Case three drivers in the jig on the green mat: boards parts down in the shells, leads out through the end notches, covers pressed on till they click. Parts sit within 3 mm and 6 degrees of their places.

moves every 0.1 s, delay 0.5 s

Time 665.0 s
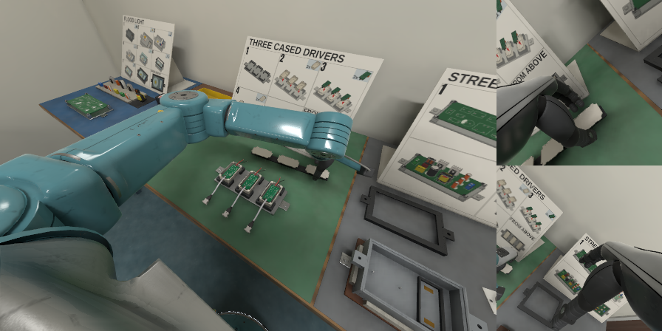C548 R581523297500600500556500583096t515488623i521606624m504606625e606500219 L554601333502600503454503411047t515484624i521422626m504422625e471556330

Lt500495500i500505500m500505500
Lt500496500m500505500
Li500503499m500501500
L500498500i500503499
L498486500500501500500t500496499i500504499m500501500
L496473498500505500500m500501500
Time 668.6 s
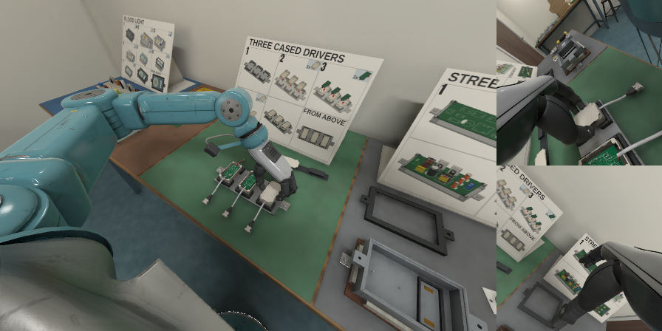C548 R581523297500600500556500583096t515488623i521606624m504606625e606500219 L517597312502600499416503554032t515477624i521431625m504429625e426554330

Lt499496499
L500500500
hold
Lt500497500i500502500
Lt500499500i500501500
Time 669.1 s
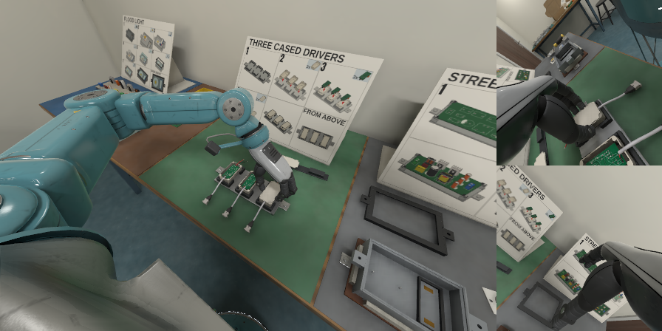C548 R581523297500600500556500583096t515488623i521606624m504606625e606500219 L517597312502600499417503556032t516477625i521431625m504429625e427555330

Lt500501500i500499500m500499500
Lt500501500i500499500m500498500
Lt500502500i500498500m500497500
Lt500503500i500497500m500497500
Lt500504500i500496500m500497500
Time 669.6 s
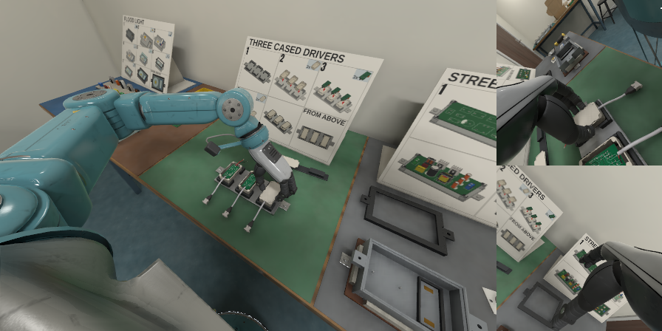C548 R581523297500600500556500583096t515488623i521606624m504606625e606500219 L517597312502600499417503556034t515478625i521430625m504429625e427555330

Li500496500
Lm500498500
Lm500499500
L501499500
L504491498499500499500
L508483496499500498500
L515487494497500496500
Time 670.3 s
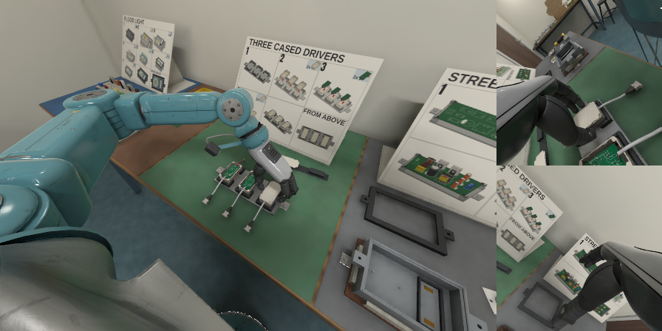C548 R581523297500600500556500583096t515488623i521606624m504606625e606500219 L517597312502600499417503556043t515482625i521424625m504424625e427555330

L519497493496500495500
L513506495
L505510498
L500510499
L499512500e498502499
Le498502499
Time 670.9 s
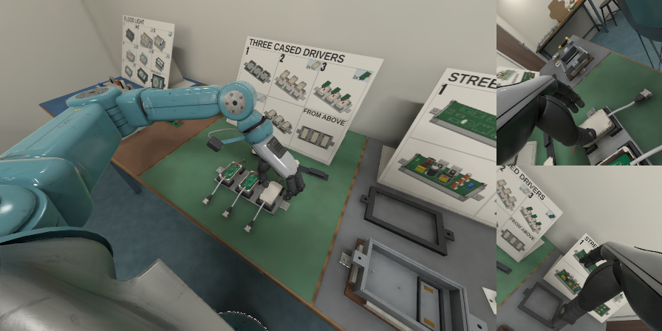C548 R581523297500600500556500583096t515488623i521606624m504606625e606500219 L521593310505600497417506556043t515482625i521424625m504424625e429554331

L499512500
hold
hold
hold
L500506500t500503501i500498500m500498500
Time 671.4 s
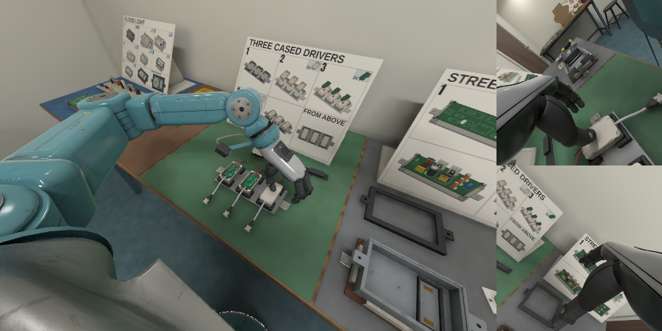C548 R581523297500600500556500583096t515488623i521606624m504606625e606500219 L525595309508600495417509555044t515483624i521424625m504424625e432556331

L500499500498499499500
L501489505498492498500t500504501m500499500
L502479512499484499500
L504480520500473500500t500500499
L506488526500464501500
L507495529499460501500
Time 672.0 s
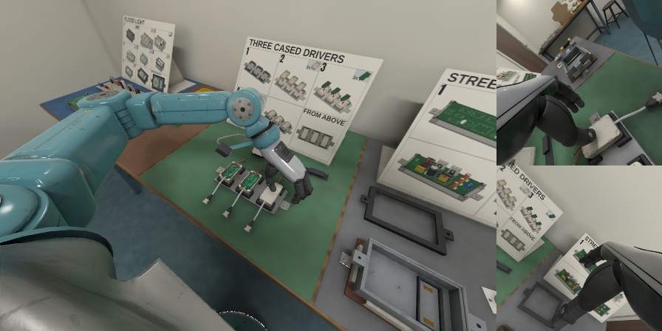C548 R581524297500600500556500583096t515488623i521606624m504606625e606500219 L524595309507600496417508555044t515482624i521423625m504423625e432555331

L507498530499459502500e502492502
L507499530500459502500e509493503
L507500529500459502500
L507500529500459501500
L507503530500459502500
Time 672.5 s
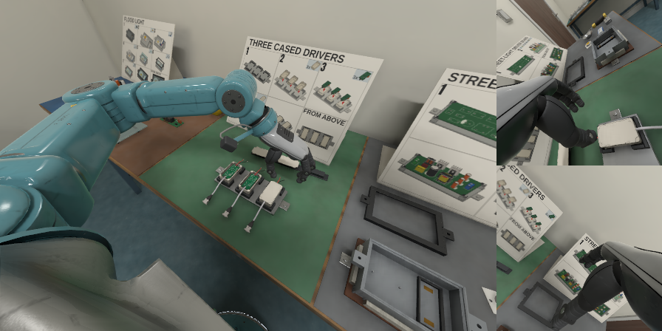C548 R581523297500600500556500583096t515488623i521606624m504606625e606500219 L526587318508600498401508514047t515485624i521422625m504422625e428551331

L507507529500461502500
L507512526501465502500
L505518518501474502500e524505502
L503520511501484501500
L500513505501493501500
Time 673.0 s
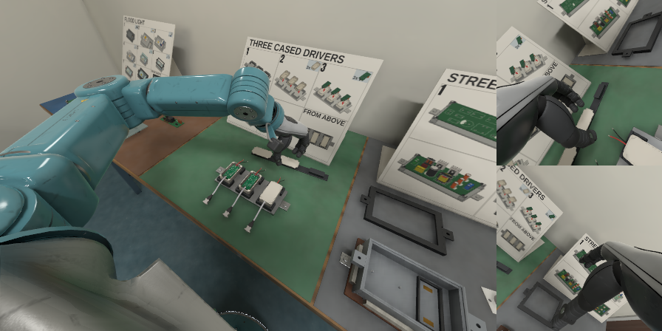C548 R581524297500600500556500583096t515488623i521606624m504606625e606500219 L530587334505600501418505443047t515485624i521422625m504422625e434549333

L500505501500498501500
hold
L500500500500500500500
L500502500
L502508499
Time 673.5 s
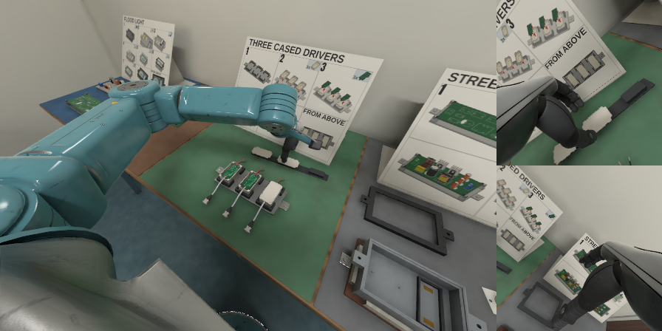C548 R581524297500600500556500583096t515488623i521606624m504606625e606500219 L532595344502600503453504412047t515485624i521422625m504422625e447552334

L504515497
L505517497
L504514498
L502508499
L500503499
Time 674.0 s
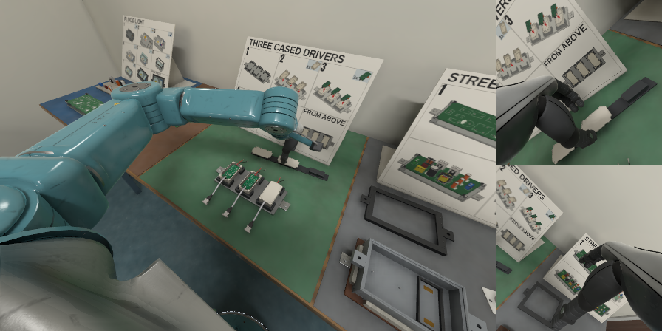C548 R581524297500600500556500583096t515488623i521606624m504606625e606500219 L533596345501600503454504411047t515485624i521422625m504422625e448553334

hold
hold
Lt500497501i500503500m500503500
Lt500495501i500505500m500505500
Li500505500m500505500
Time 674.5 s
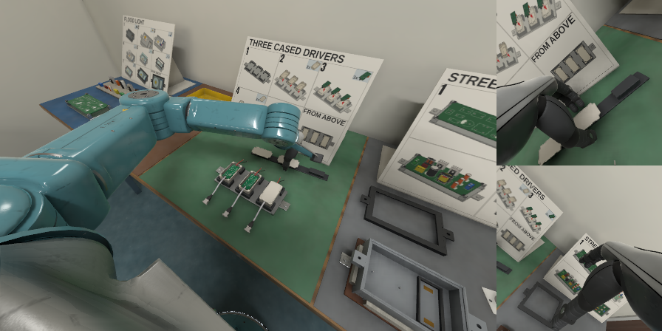C548 R581524297500600500556500583096t515488623i521606624m504606625e606500219 L534602343501600503454504411047t515485624i521422625m504422625e450556333

Lt500495500i500505500m500505500
Lt500499500i500501500m500501500
Lt500496499i500502500m500501500
Lt500497500i500502500m500502500
Lt500497500m500501500
L500498500t500497499
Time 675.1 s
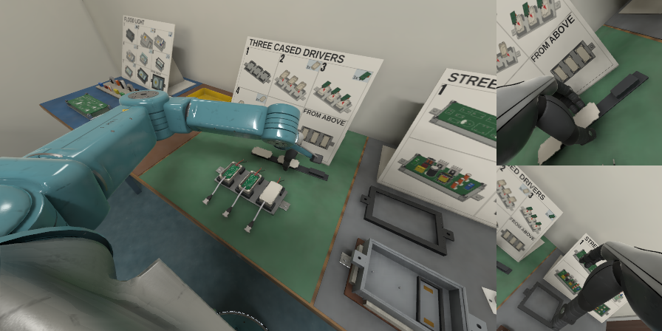C548 R581524297500600500556500583096t515488623i521606624m504606625e606500219 L534602343501600503454503411039t515481625i521427625m504427625e449556333

L499486500500502500500t500496499i500503499m500502499
L497473498500506500500
L490466493500515500500
L484468488499525500500m500502500e467481500
L481477487499530500500e461485497
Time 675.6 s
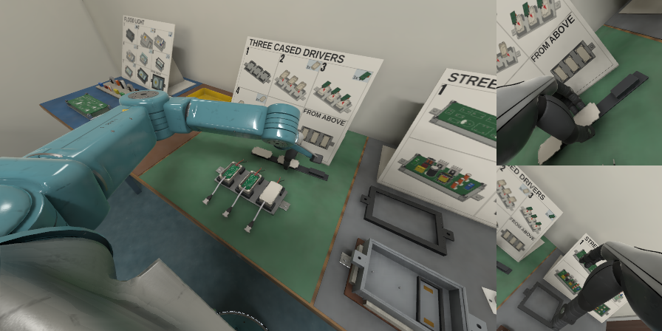C548 R581524297500600500556500583096t515488623i521606624m504606625e606500219 L534602343501600503454503411033t515477625i521429626m504429625e449556333

L480487486499531500500e461492494
L480494486499531500500e463496492
L481498486499531499500e466498490
L481500486499531499500
L480500486499531500500
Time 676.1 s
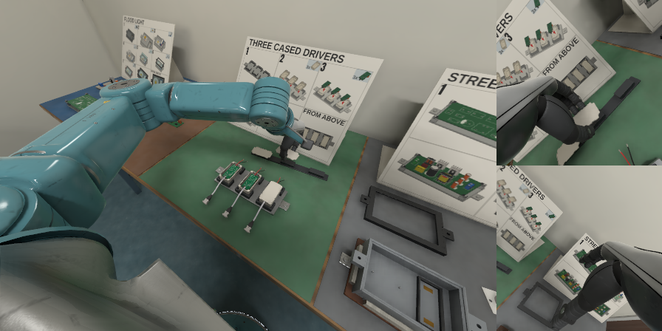C548 R581524297500600500556500583096t515488623i521606624m504606625e606500219 L530589340502600503436503423032t515477624i521430625m504430625e441550334

L480501486499532500500
L481501486499532500500
L481501486499531500500
L480503487499530500500
L482505487499529500500
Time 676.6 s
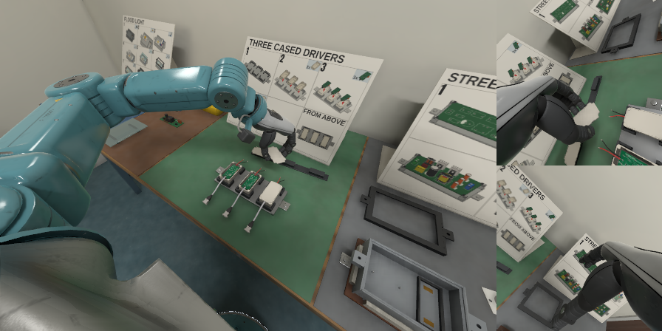C548 R581524297500600500556500583096t515488623i521606624m504606625e606500219 L520586333503600501405503469032t515477624i521430625m504430625e423548330

L484508488499527500500
L487512491500521501500
L491514494500514501500
L495510497500508501500
hold
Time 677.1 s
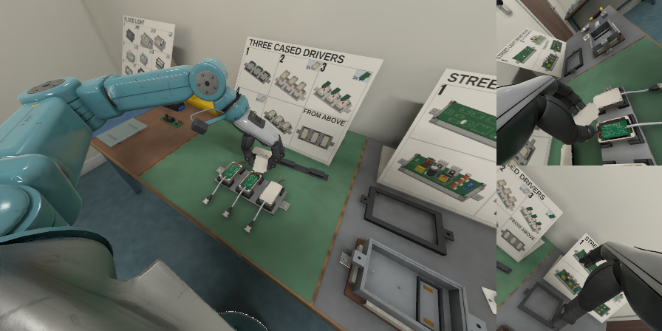C548 R581524297500600500556500583096t515488623i521606624m504606625e606500219 L510586325503600498403504525032t515477624i521430625m504430625e415548326

L500500500
hold
L500501500
L500507500500500499500
L500513500
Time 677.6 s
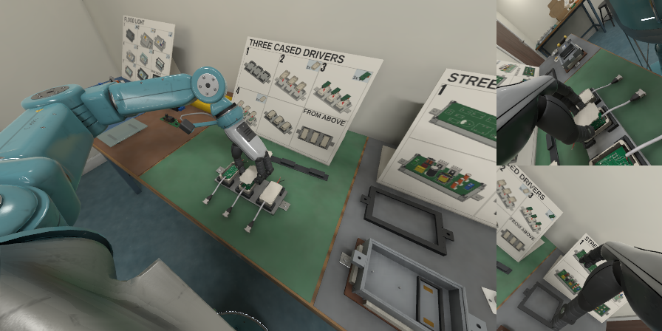C548 R581524297500600500556500583096t515488623i521606624m504606625e606500219 L504592321502600497417503556032t515477624i521430625m504430625e415551326

L500514500499499499500
L500511500500499499500
L499507500500502499500e499499500
L500503500500505499500
L500501500500505500500
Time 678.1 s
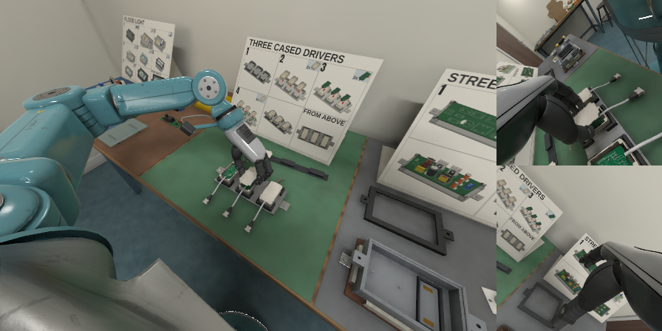C548 R581524297500600500556500583096t515488623i521606624m504606625e606500219 L504594321502600497417504556032t515477624i521430625m504430625e415552326

L500501500500505500500
L500501500500501500500
L500501500500497500500
L500500500
hold
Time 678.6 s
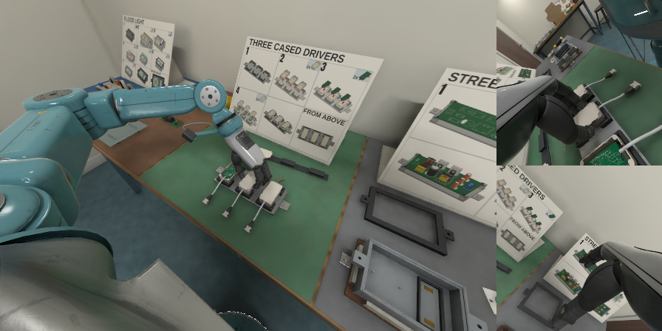C548 R581523297500600500556500583096t515488623i521606624m504606625e606500219 L503597321504600496420505559032t515477624i521430625m504430625e414552325

hold
Lt500498500i500501500m500501500
Lt499500500i500501500m500501500
Lt500501500i500499500m500499500
Lt500502500i500498500m500498500
